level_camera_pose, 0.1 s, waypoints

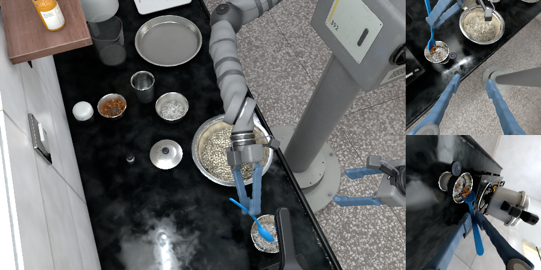R 132 903 270, 12 43 -89, 53 -79 -31, 11. L 370 865 315, -41 88 24, 50 0 87, 66. Camera 1941, 1 88 47, 100 -1 0
R533726318512543411553421469011 L592716329459588524550500587066

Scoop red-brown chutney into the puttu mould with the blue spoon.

R537724319514536408577438487007
